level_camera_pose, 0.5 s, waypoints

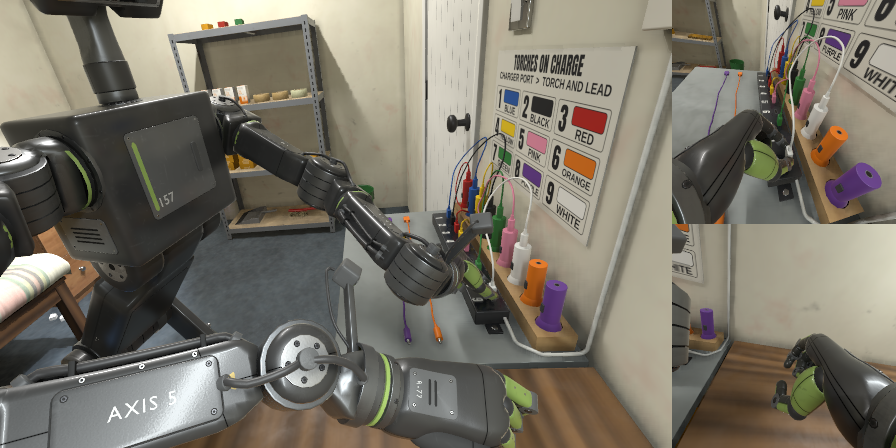R 117 352 230, 43 86 29, 88 -31 -36, 11, tips 17 28 107, 18 65 108, 6 43 74, -10 40 66, -21 39 60. L 223 386 472, 72 70 2, 2 1 -100, 3, tips 12 -34 124, 15 -60 126, 7 -45 63, -10 -43 56, -22 -42 51. Base. Camera 1241, -5 44 90, 99 11 0
R529588308543586529588469464011t500500500i500500500m500500500r500500500l500500500 L556596368572570502502501400003t500500500i500500500m500500500r500500500l500500500 B500500500

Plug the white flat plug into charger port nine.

Rm500501499r500500499l501500499 L556598368569572502502501400000t501483494i503518493r500500501
